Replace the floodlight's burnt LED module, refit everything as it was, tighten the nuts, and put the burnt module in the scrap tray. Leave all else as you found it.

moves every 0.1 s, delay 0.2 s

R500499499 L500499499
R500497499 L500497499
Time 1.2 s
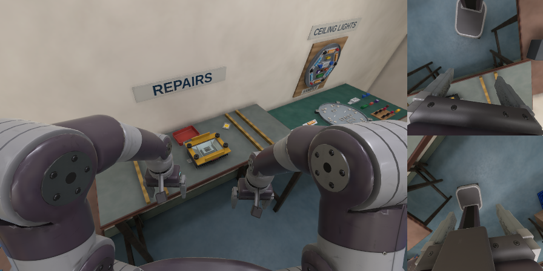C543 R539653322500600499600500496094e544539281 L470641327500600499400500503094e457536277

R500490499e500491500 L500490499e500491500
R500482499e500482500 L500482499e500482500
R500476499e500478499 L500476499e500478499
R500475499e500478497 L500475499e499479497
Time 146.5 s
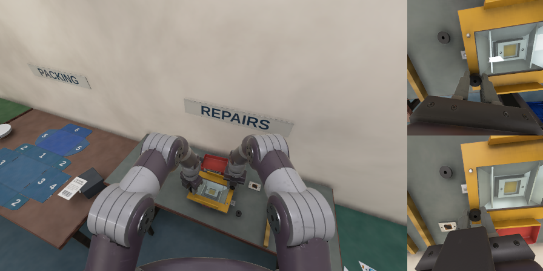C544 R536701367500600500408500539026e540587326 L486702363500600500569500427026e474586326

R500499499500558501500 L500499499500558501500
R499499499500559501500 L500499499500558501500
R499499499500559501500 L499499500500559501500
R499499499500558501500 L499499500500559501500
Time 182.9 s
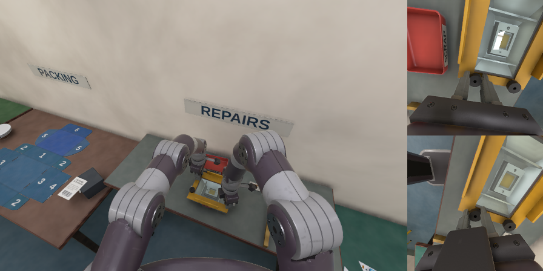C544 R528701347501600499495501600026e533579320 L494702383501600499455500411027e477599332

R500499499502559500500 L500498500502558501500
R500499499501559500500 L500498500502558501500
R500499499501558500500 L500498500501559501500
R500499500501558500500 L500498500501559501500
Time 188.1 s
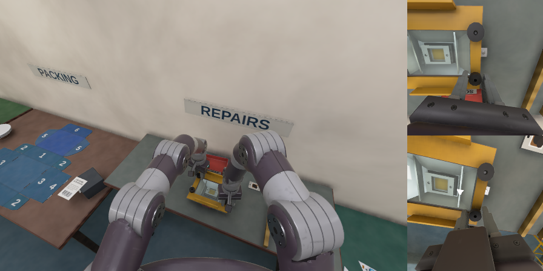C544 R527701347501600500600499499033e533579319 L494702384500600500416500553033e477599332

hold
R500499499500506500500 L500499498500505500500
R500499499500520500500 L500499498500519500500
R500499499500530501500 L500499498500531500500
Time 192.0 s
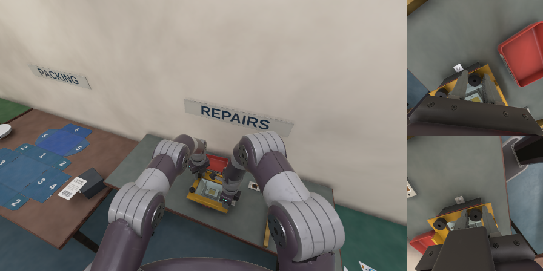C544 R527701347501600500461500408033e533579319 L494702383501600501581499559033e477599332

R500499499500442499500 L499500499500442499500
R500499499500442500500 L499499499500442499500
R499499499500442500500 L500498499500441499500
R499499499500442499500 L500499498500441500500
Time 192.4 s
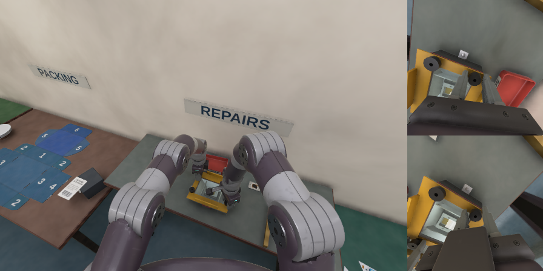C544 R528701347501600500548500412033e533579319 L494702384500600500505500600033e477599332

R500499499500443499500 L500499498500442500500
R500499499500458500500 L500499499500458499500
R500500499500481500500 L500499499500482499500
L500499499500496500500
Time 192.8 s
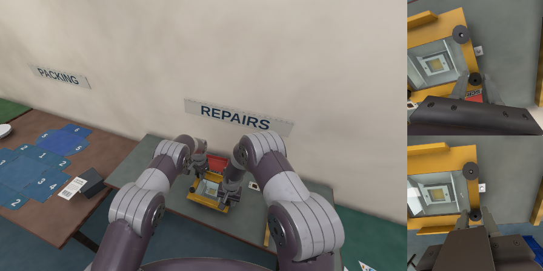C544 R527701347500600500598500481033e533579319 L494702383500600500425500566033e477599332

R500499499
R500499499500501500467 L499499499500500500467
hold
hold
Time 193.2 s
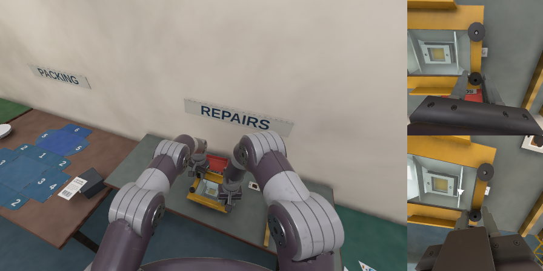C544 R528701347500600500600500498033e533579319 L494702384500600500415500553033e477599332

hold
hold
R500499499500509500500 L500499499500510500500
R500499499500524500500 L500499499500524500500
R500499499500532500500 L500499499500532500500
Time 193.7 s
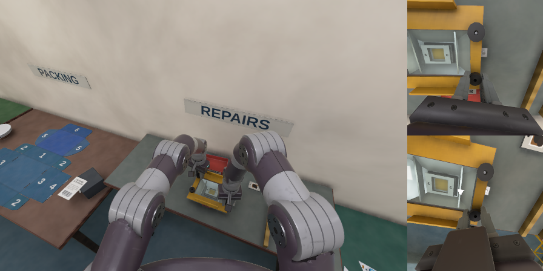C544 R527701347500600500600500498026e533579319 L494702384500600500415500553026e477599332

R500499499500534500500 L500499499500535500500
R500499499500535500500 L500499499500535501500
R500499499500535501500 L499499499500534501500
R500499499500535501500 L499499499501534501500
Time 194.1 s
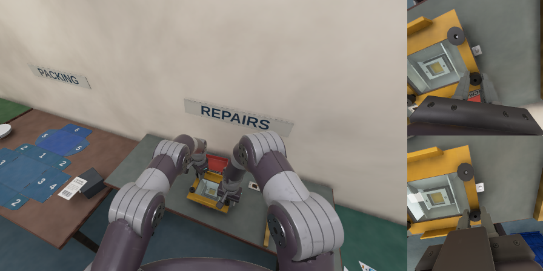C544 R527701347501600500590499456026e533579320 L494702384501600500446500584026e477599333

R500499499500535501500 L499499499501535501500
R500499499501535501500 L499499499501535501500
R500499499501535501500 L499499500501535501500
R500499499501535501500 L499499500501535501500
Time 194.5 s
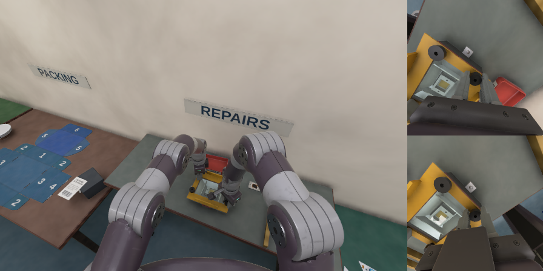C544 R528701347501600499554499416026e533579319 L494702383501600500496500600026e477599332

R500499499501535501500 L499499500501535501500
R500499499501529501500 L499499500501530501500
R500499499500497500500 L500499499500497500500
hold
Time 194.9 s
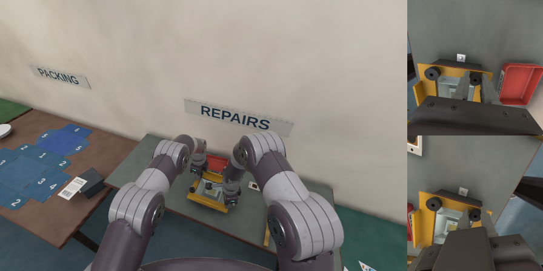C544 R528701347501600499511499401026e533579320 L494702383501600499541500591026e477599333

hold
hold
hold
R500499499500499500517 L500499499500499500521
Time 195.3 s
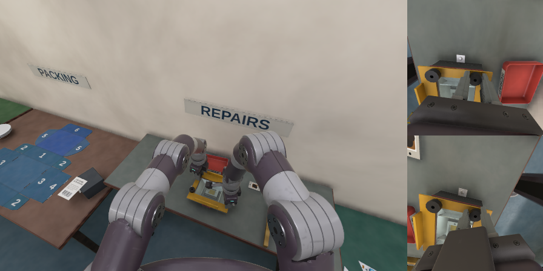C544 R528701347501600499506499400026e533579320 L494702383501600499545500589026e477599333

hold
hold
hold
hold
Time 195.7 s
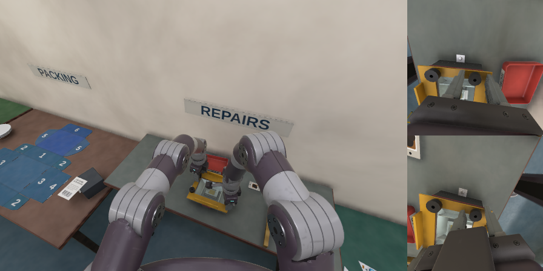C544 R528701347501600499507499400043e533579319 L494702383501600499545501589047e477599332

R500492499500498500500 L499491498
R500484499500495500500 L499481498
R504483506500482500500 L498469494
R510486514500467499513 L497461488
R515491523500458499500 L493464477
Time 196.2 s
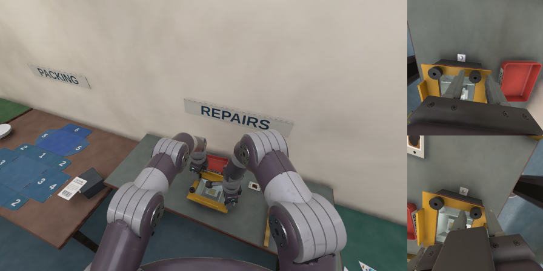C544 R528698347501600499510499401043e533576318 L494698383501600499544500590047e476596332

R519496530500454500500 L489473465
R521499532500453500500 L487478459
R522499532500452499500 L487479457500501500500
R522499532500452499500 L486479456
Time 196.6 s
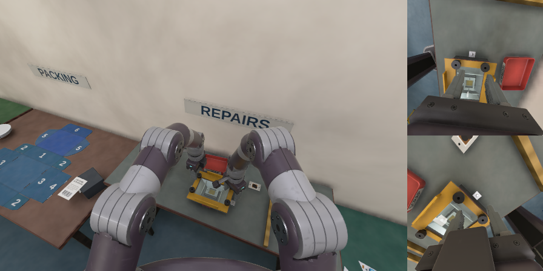C544 R534694357501600499565499424056e538577321 L491684374501600500544500590047e474579325

R521499532501453500500 L486479456
R521499533501453500500 L486480457499500501500
R521499532501453499500 L486480457
R518504528501453499500 L487480458
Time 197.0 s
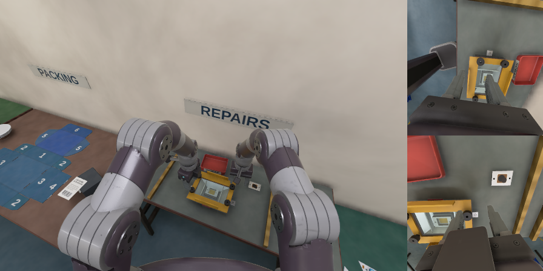C544 R544694371500600499599500486056e544583326 L485675356501600501545499589047e470563312

R515511523501452499500 L487481459499501501500
R509521514500453499500 L489485466
R503530505500455500500 L492489476
R499529501501463500500 L496494487499500500500
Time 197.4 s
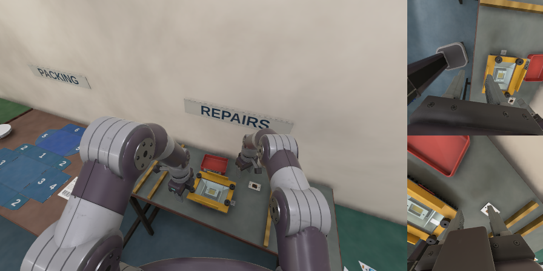C544 R552696384500600500583500556056e549593331 L479666338500600501546499589047e465552298

R499521500501474500500 L498498495
R499512499501486499500
hold
L500499498
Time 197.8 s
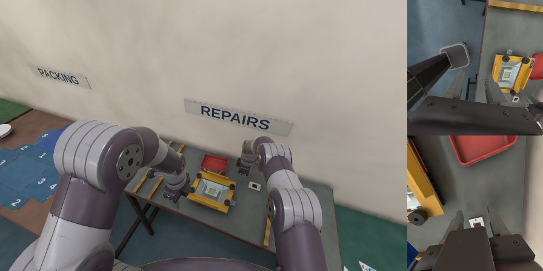C544 R553708386500600499541501591056e550604334 L477663332500600501546499589047e463548292

hold
hold
hold
hold
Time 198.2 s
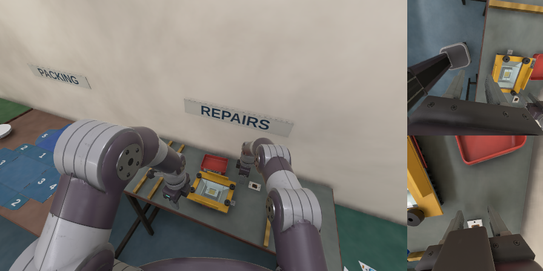C544 R553709386501600500537500593056e550605334 L477663332500600500546500589047e463548292

R500488499 Le497505495
R501476498
R506466494
R514462490500500501500
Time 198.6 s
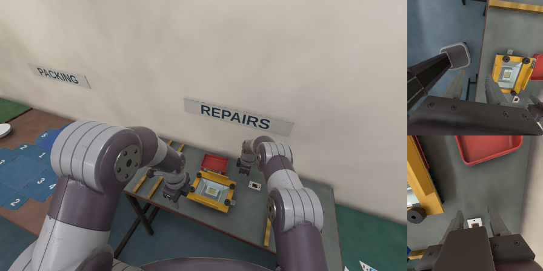C544 R553706386501600500537500593056e550602333 L477662332500600500546500589047e463548291

R527477483
R537497479
R530520483499501500500
R516535491
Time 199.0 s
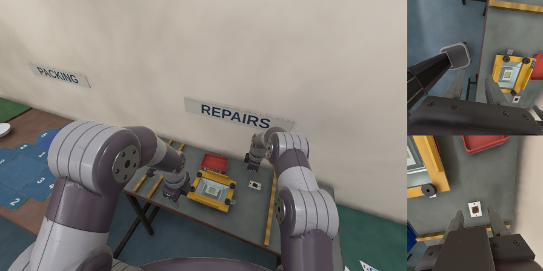C544 R562693381500600501537499593056e554588330 L477661332500600500546500589047e463548291

R506534496
R500524498
R499512499
hold
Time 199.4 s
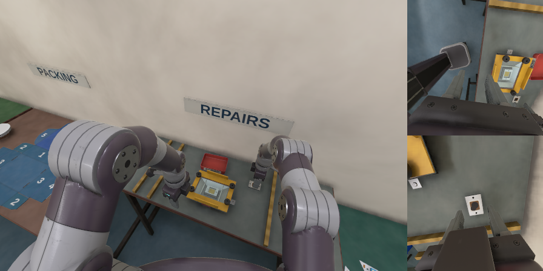C544 R568706377499600500538501593056e559596330 L477661332500600500546500589047e463548291

hold
hold
R499499499
hold
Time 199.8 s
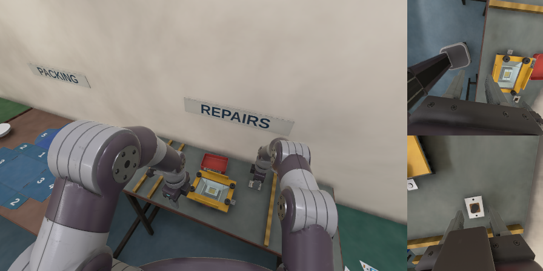C544 R568708377500600500538500593056e560598331 L477661332500600500546500589047e463548291

hold
hold
R499506499500501500495
R499513499
R499515500
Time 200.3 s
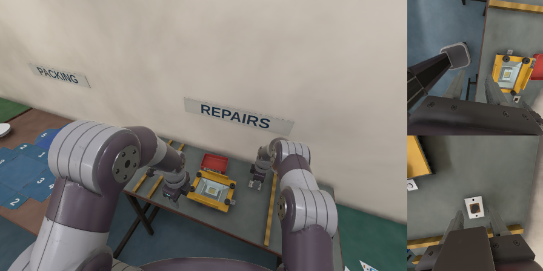C544 R568708377500600500538500593056e560598331 L477661332500600500546500589047e463548291

R499513500
R499507499
hold
hold
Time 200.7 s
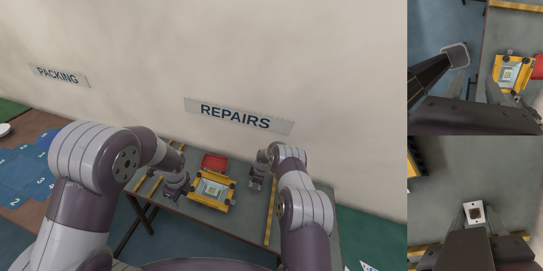C544 R568713377500600499539501592051e560604332 L477661332500600500546500589047e463548291

hold
R500499499501500500460
R500499499501500500460
R499499499500500500460
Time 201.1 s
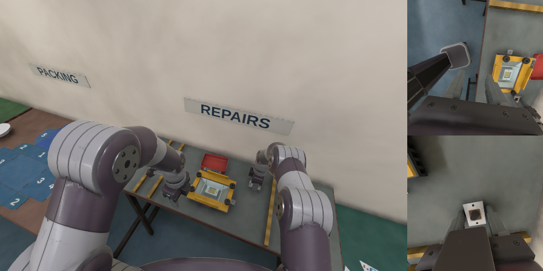C544 R568715377500600500539500592051e560604332 L477661332500600500546500589047e463548291

R499499499500500500490
R500499499500500500490
R500499498500500500490
hold
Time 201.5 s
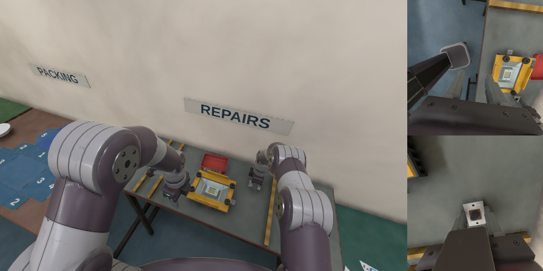C544 R568715377500600500539500592041e560604332 L477661332500600500546500589047e463548291

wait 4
R499491499
R499481499
R499470499
R500462499
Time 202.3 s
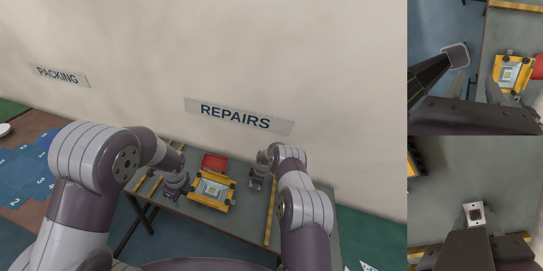C544 R568713377500600500539500592041e560603332 L477661332500600500546500589047e463548291

R500458499
R499460498
R499469499
R500479499
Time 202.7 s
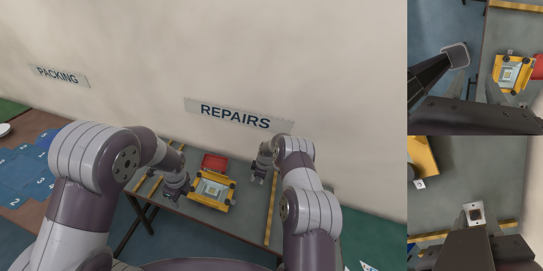C544 R568701377500600501539499592041e559590329 L477661332500600500546500589047e463548291

R500489499
hold
hold
B500500501
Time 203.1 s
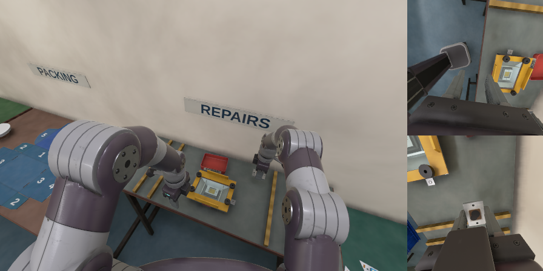C544 R568689377500600500539500592041e559583327 L477661332500600500546500589047e463548291

B501504509
B504510523
R497499500500500499500 B507516539
B508521552
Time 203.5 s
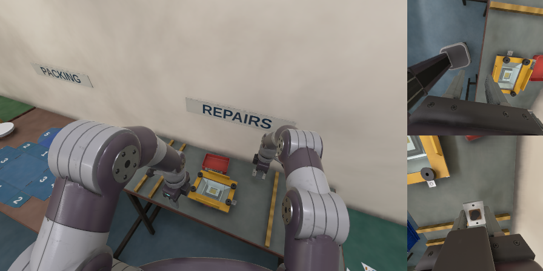C543 R567689377499600500539500592041e559583326 L476661332500600500546500589047e462548292

B509526561
B510528566
B510528567
B509526562
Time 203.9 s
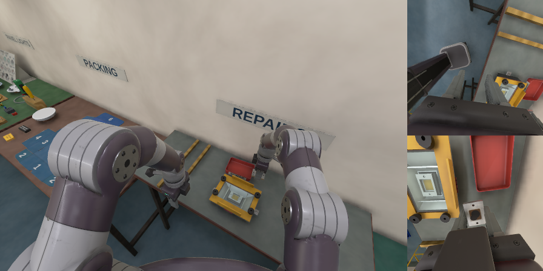C544 R567689377500600500539500592041e557584326 L476661332500600500546500589047e462548291

B508522553
B506516541
B504510526
hold
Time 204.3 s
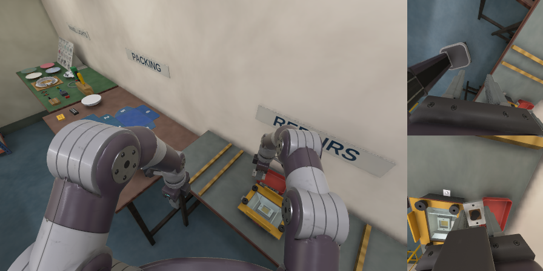C544 R568689377500600500539500592041e560583326 L477661331501600500546500589047e464548290

hold
R503499498
hold
hold
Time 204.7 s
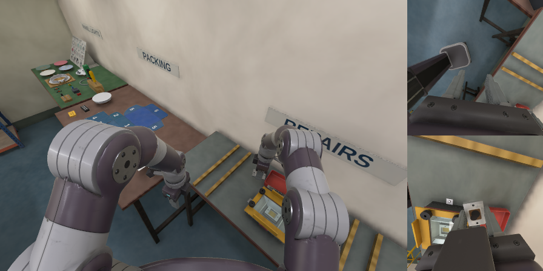C544 R568689377500600500539500592041e559583326 L477661332500600500546500589047e464548290

hold
hold
hold
hold
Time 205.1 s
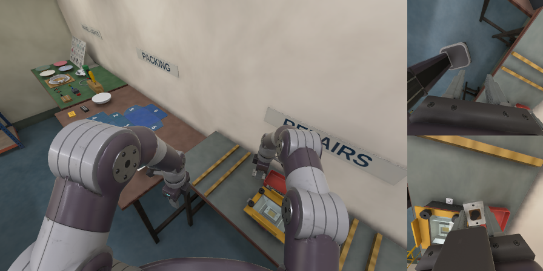C544 R568689377500600500539500592041e559584326 L477661332500600500546500589047e463548291

R512499499500503500500
R524499500500506500500
R536499500500508500500
R546498501500511500500
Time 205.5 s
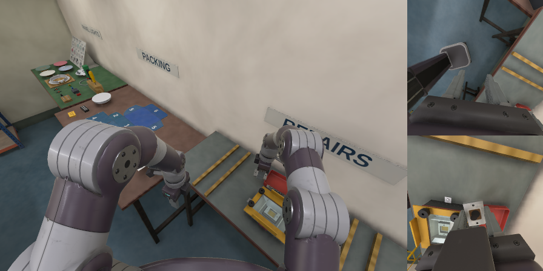C544 R570689377500600500540500591041e560584327 L477661332500600500546500589047e463548291

R551499501500512500500
R549502500500512499500
R537515500501509499500
R523529500501506499500
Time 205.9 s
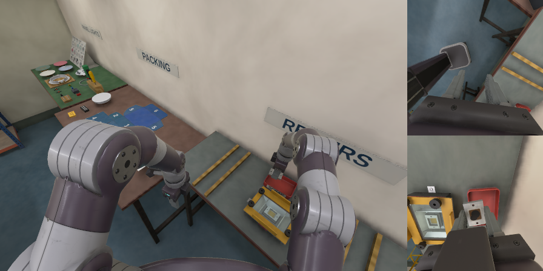C544 R591689378499600500556501583041e571588326 L477661332500600500546500589047e463548291

R510530500
R502523500
R499512499
hold
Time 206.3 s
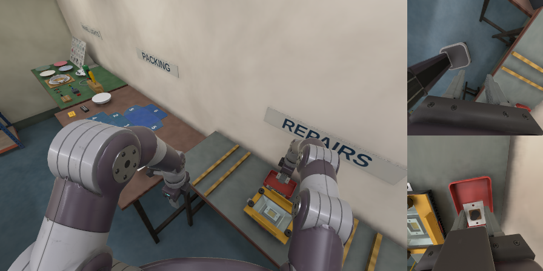C544 R600699378499600500562500578041e577599327 L477661332500600500546500589047e462548291

hold
hold
hold
hold
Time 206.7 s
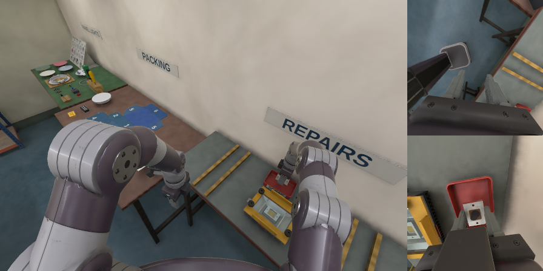C544 R601703378500600500562500578041e578602327 L477661332500600500546500589047e463548291

hold
hold
R498498499
hold
R498498499
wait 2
R500507497500502500500
R500516495499503500500
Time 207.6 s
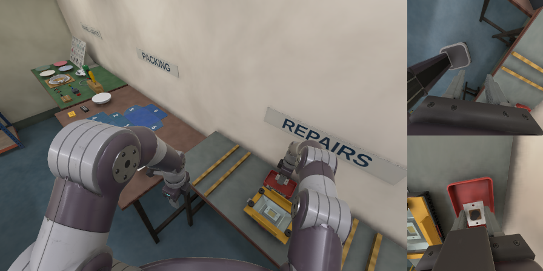C544 R600703378500600500562500578041e577602327 L477661332500600500546500589047e463548291

R500520496
R500519499
R499514499
R499508499
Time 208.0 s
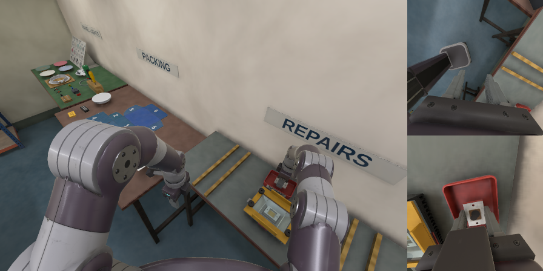C544 R600710377500600499564501577041e578607328 L477661332500600500546500589047e463548291

R499502499
hold
hold
hold
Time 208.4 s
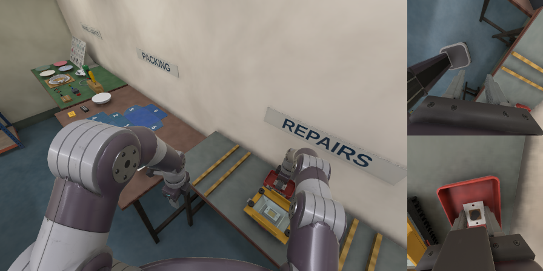C544 R600714377500600499564501577041e578611328 L477661332500600500546500589047e463548291

R499499499501500500510
R499499499501500500507
hold
hold
R499497499
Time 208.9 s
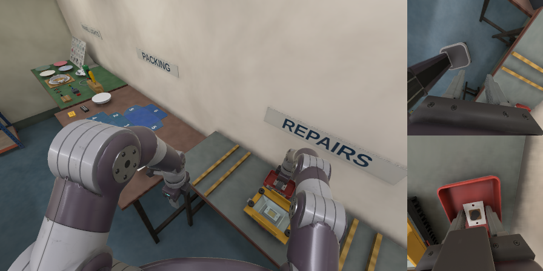C544 R600714377500600500564500577048e578611328 L477661332500600500546500589047e463548291

R499490499
R499481498
R498470497
R497461496
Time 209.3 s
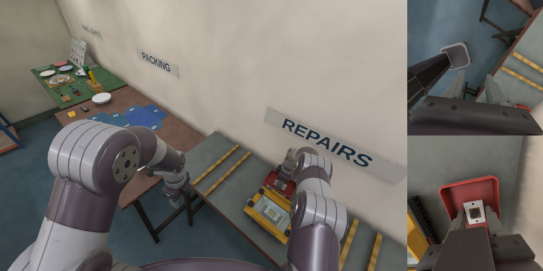C544 R600711377500600500564500577048e578609328 L477661332500600500546500589047e463548291

R494459489
R492460483
R491463479
R490466478
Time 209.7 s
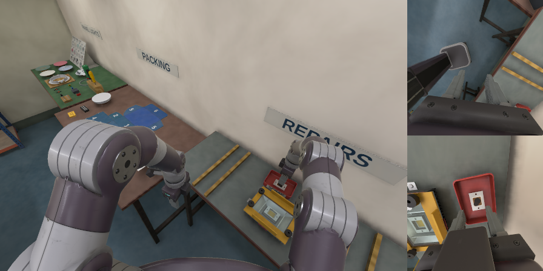C544 R599695374500600501564499577048e577595325 L477661332500600500546500589047e463548291

R492474482
R494483488
R497491494
R498497497
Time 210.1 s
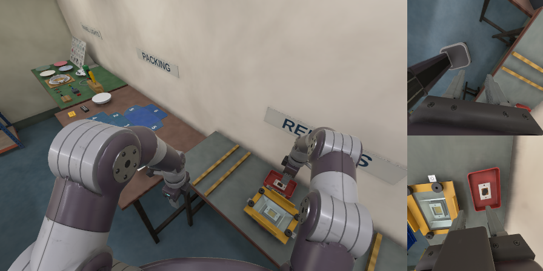C543 R596683367500600501564499577048e574579319 L477661332500600500546500589047e463548291

hold
hold
hold
hold
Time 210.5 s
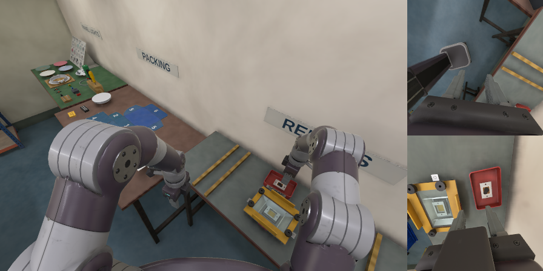C544 R595681366500600500564500577048e574576318 L477661332500600500546500589047e463548291

hold
hold
hold
hold
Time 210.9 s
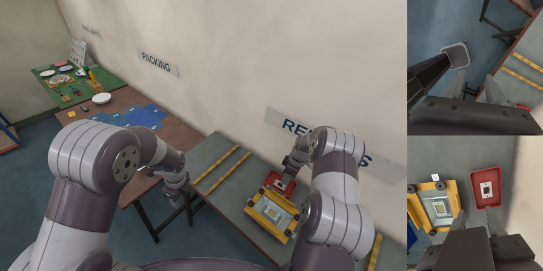C544 R595681366500600500564500577048e574576318 L477661332500600500546500589047e463548291

hold
hold
hold
hold
